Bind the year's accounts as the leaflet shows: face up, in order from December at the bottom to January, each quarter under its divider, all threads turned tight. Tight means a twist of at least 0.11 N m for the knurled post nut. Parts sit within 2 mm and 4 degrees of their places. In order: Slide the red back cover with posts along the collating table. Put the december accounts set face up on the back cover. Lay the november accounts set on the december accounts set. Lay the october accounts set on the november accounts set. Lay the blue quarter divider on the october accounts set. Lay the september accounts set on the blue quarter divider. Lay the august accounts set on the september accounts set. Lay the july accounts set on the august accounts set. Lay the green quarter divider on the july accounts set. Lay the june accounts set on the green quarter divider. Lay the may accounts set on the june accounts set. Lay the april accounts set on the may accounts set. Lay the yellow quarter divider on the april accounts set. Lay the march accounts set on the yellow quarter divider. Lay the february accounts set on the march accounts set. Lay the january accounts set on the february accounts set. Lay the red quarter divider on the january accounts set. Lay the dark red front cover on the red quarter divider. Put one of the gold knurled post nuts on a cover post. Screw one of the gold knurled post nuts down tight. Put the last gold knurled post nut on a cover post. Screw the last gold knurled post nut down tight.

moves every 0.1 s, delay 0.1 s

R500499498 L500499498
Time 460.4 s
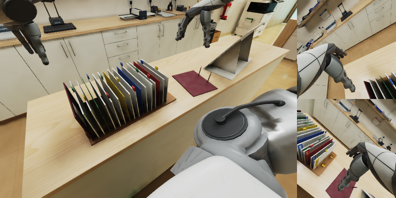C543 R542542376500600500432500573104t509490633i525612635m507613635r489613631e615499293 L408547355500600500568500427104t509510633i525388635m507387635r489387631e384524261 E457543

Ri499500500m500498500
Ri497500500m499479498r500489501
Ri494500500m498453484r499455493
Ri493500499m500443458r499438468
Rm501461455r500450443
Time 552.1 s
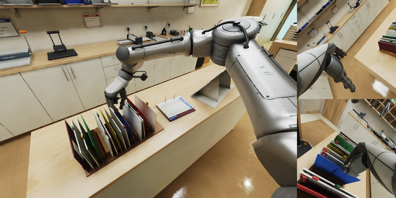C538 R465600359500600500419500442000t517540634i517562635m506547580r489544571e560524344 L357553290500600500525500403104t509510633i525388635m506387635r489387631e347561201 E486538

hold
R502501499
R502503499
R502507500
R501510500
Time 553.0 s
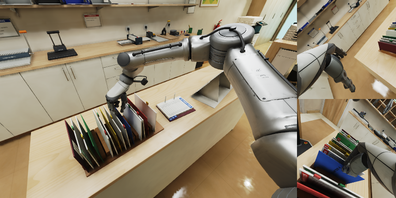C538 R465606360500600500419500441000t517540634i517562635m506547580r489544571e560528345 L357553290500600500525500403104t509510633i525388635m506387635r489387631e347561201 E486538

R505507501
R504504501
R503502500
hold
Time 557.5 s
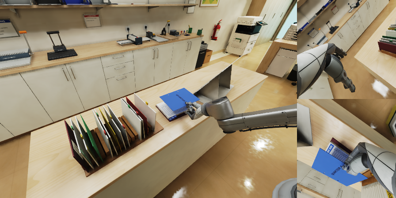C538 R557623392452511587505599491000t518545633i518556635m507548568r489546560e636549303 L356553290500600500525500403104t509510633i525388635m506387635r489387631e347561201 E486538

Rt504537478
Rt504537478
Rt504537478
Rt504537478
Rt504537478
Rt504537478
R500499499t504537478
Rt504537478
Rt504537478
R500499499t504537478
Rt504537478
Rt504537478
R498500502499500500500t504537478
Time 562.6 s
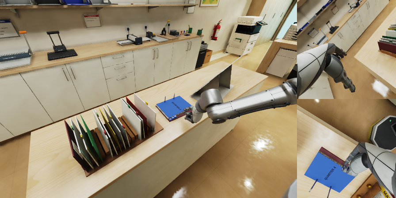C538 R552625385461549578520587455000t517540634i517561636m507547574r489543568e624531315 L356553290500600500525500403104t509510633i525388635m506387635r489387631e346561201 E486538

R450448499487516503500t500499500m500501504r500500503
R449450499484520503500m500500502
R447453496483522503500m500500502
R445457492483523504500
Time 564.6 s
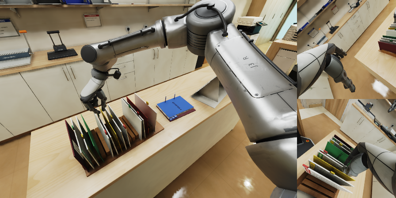C538 R446598350513599508420515441000t517539634i517562636m507547580r489543571e537517340 L357553290500600500525500403104t509510633i525388635m506387635r489387631e348560201 E486538

R500518498
R500510499e495506501
R499505498
R499505497i500503501
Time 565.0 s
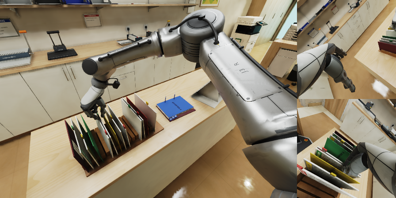C538 R444604349511599508420514442000t517539634i518559635m507547580r489543571e535519341 L357553290500600500525500403104t509510633i525388635m506387635r489387631e347561201 E486538

R497504496i499505501
R496504495i499507502
R495503494i498509502
R495503494i498511503
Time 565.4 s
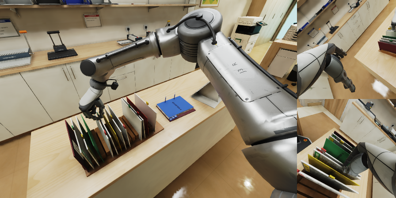C538 R442604348511599508420514442000t517539634i518555633m507547580r489543571e533519340 L357553290500600500525500403104t509510633i525388635m506387635r489387631e347560201 E486538

R497502495i498512503
R498500496i498513504
R500497498i498513504
R501491499
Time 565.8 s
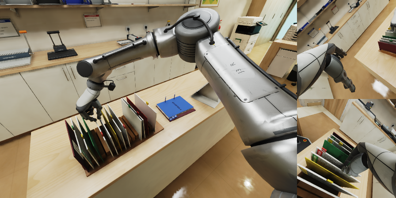C538 R441604347511599508420514442000t517539634i517564636m507548580r489543571e532519340 L357553290500600500525500403104t509510633i525388635m506387635r489387631e347560201 E486538

R507487499498501503500i500498499
R518488499494501509500i501493498e530504508
R522492499493500510500
R516496500495500507500
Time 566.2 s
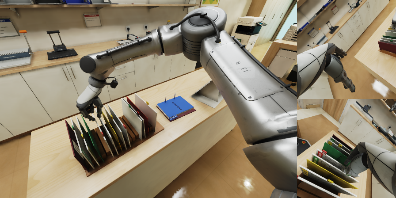C538 R445600346504600503419505442000t517539634i517564636m507548580r489543571e543519342 L357553290500600500525500403104t509510633i525388635m506387635r489387631e348561201 E486538

R507499499497500503500i500499500
hold
hold
R501499499
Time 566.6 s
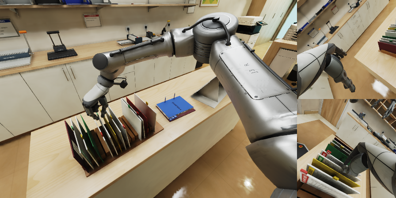C538 R446600346500600500419500441000t517539634i517562636m507548580r489543571e545521343 L357554290500600500525500403104t509510633i525388635m506387635r489387631e348561201 E486538

hold
hold
hold
R502499499
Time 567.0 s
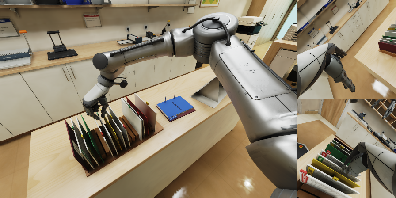C538 R447600346500600500419500441000t517539634i517562636m507548580r489543571e545521343 L357553290500600500525500403104t509510633i525388635m506387635r489387631e347561201 E486538

R502499499
hold
hold
R502502499
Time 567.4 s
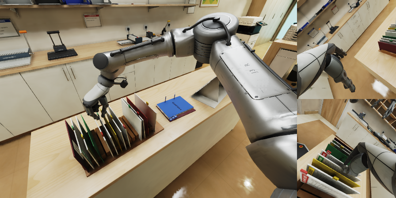C538 R447600346500600500419500441000t517539634i517562636m507548580r489543571e545521343 L357553290500600500525500403104t509510633i525388635m506387635r489387631e347561201 E486538

R502504499
R502507499
R501509499
R501511499
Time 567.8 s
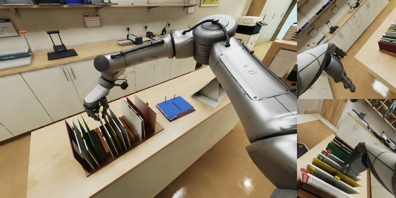C538 R447603346500600500419500441000t517539634i517562636m507548580r489543571e545523343 L357553290500600500525500403104t509510633i525388635m506387635r489387631e347561201 E486538

R502511500
R503511501
R504510501e496505501
R504507501e498505501
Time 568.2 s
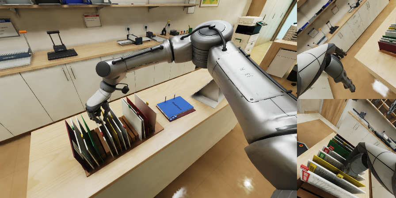C538 R448608347500600500419500441000t517539634i517562636m507548580r489543571e545525344 L357553290500600500525500403104t509510633i525388635m506387635r489387631e347561200 E486538

R504504501e499504501
hold
hold
hold
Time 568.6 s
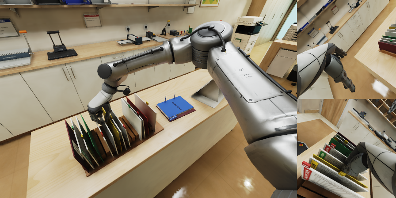C538 R448609347500600500419500441000t517539634i517562636m507548580r489543571e545526344 L357553290500600500525500403104t509510633i525388635m506387635r489387631e347561201 E486538

hold
hold
R501499499
hold
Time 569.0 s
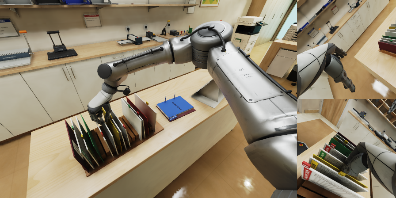C538 R448609347500600500419500441000t517539634i517562636m507548580r489543571e545526344 L357553290500600500525500403104t509510633i525388635m506387635r489387631e347561201 E486538

hold
R501499499t500503500i500496500
Rt501504500i501494500
Rt501504500i501494499
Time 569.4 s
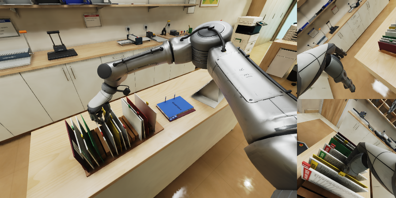C538 R448609347500600500419500441000t517541634i517560636m507548580r489543571e545526344 L357553290500600500525500403104t509510633i525388635m506387635r489387631e347561201 E486538

Rt500501500i500497499
Rt502517494i503483493m500499498r500500498
Rt504532484i507468483m500500496r500500497
Rt506542475i509459473r500500497
Rt505540476m500500497r500500497
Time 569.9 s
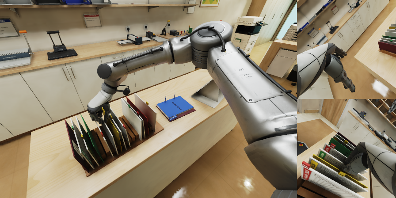C538 R448609347500600500419500441000t517544634i518557635m507548577r489543568e545526344 L357553290500600500525500403104t509510633i525388635m506387635r489387631e347561201 E486538

R501495499t505540476i509459473m500500497r500500497
R501489499t505539477m500500497r500500497
R501477499t505539477m500500497r500500497
R502463499t505539477m500500497r500501497e502483495
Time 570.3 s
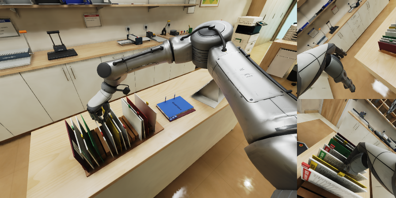C538 R448605347500600500419500441000t518544634i518558636m507548573r489543565e546524344 L357553290500600500525500403104t509510633i525388635m506387635r489387631e347561200 E486538

R502447499t505539477m500500497r500501497e503475492
R501436499t505539477m500500497e503472490
R501430498t505539477m500500497r500501498e501471489
R501428499t505539477m500501498e502480492
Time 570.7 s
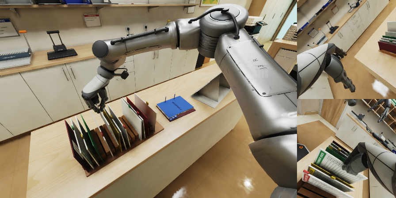C538 R448581347500600500419500442000t518545633i518558636m507548569r489545561e548512340 L357553290500600500525500403104t509510633i525388635m506387635r489387631e347561201 E486538

R506429501503498499500t505539477m500501498r500502499e503483493
R515434505506495498500t505539477e505480490
R530449511510492497500t505539477e513478489
R547474517515489496500t505539477e526485492
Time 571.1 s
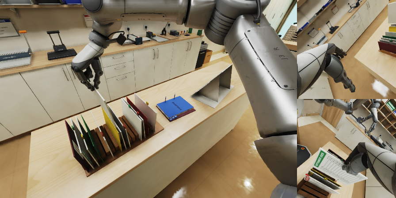C538 R452556349501600506422505438000t518545633i518558636m507549568r489546560e553503335 L357553290500600500525500403104t509510633i525388635m506387635r489387631e347561201 E486538

R558495522518487496500t505539477e537492494
R561508524521485495500t505539477e541497494
R560514523522484494500t505539477e541499493
R559516522522484494500t505539477e543502492
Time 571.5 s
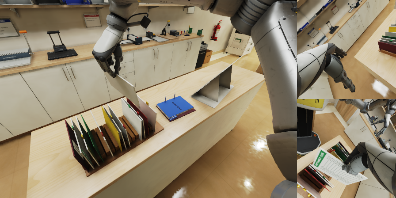C538 R477556360502593537438530428000t518545633i518558636m507549568r489546560e570501332 L357553290500600500525500403104t509510633i525388635m506387635r489387631e347561201 E486538

R560516522523484494500t505539477e546504490
R560516522523484494500t505539477e548507488
R561516522523484494500t505539477e549510485
R562517523523484494500t505539477e550514483
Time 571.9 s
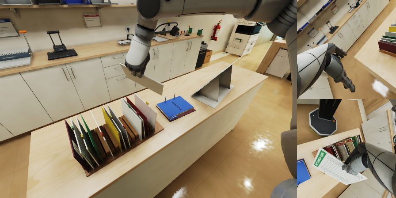C538 R498561370498579562455554429000t518545633i518558636m507549568r489546560e592503327 L356553290500600500525500403104t509510633i525388635m506387635r489387631e347561201 E486538

R561518523522484494500t505539477e551518480
R561519523523483494500t505539477e551521477
R560523522523483494500t505539477e551525474
R559527520523484495500t505539477e549528471
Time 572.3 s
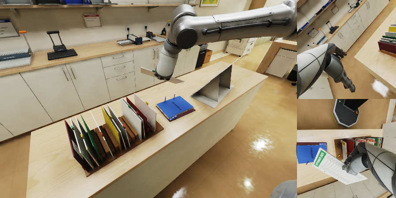C538 R522567381486556582476578442000t518545633i518558636m507549568r489546560e613512317 L356553290500600500525500403104t509510633i525388635m506387635r489387631e347561201 E486538

R557534519523484495500t505538477
R552541517523484495500t505538477
R547549514523484495500t505538478
R541555510522485495500t505538478
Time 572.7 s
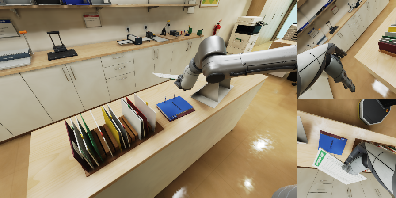C538 R543581390470530591492594467000t518545633i518558636m507549568r489546560e630525305 L356553290500600500525500403104t509510633i525388635m506387635r489387631e347561201 E486538

R534561505520486495500t505538478
R526566501516488496500t505538478
R518566497511491498500t505538478
R511560494506494499500t505538478
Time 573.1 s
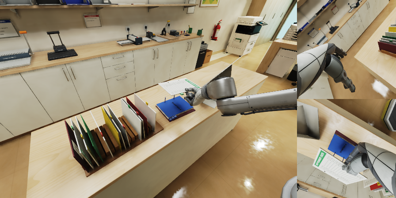C538 R556609393454508589503600492000t518545633i518558636m507549568r489546560e636541302 L356553290500600500525500403104t509510633i525388635m506387635r489387631e347561201 E486538

R506546494t505538478i509458472
R503530495t505538478
R502515496t505538478
R501506497t505538478
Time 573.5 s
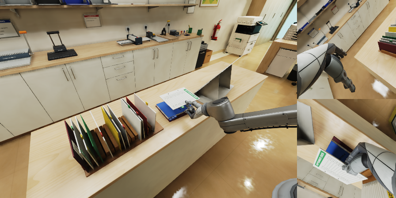C538 R557623392452507588503600494000t518545633i518558636m507549568r489546560e637550302 L356553290500600500525500403104t509510633i525388635m506387635r489387631e347561201 E486538

R500502499t505538478
Rt505538478
Rt505538478
Rt505538478
